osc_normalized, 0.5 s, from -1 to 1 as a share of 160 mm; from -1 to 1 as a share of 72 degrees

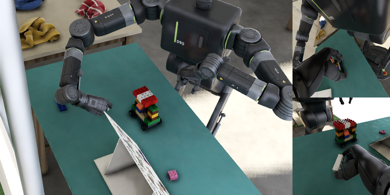R 390 -232 51, -57 -18 -80, -30 95 0, 38, tips 14 10 124, 15 83 125, 7 44 67, -10 40 60, -21 40 54. L 220 82 202, 0 0 -100, 41 91 0, 44, tips 15 -17 124, 23 -76 126, 7 -77 125, -10 -40 66, -21 -40 59. Base. Camera 1445 511 1341, -65 -33 -69, -52 85 8

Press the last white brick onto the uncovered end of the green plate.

[-0.030, -0.010, -0.026, 0.141, -0.447, 0.002, 0.51, 0.000, 0.000, 0.000, 0.000, 0.000, 0.000, 0.000, 0.007, -0.021, 0.001, 0.010, -0.015, -0.003, 0.007, -0.008, -0.002, -0.002, 0.001, 0.000, 0.000, 0.000, 0.09, 0.000, 0.000, 0.000, 0.000, 0.000, 0.000, 0.000, 0.000, 0.000, 0.000, 0.000, 0.000, 0.000, 0.000, 0.000, 0.000, 0.000, 0.000]
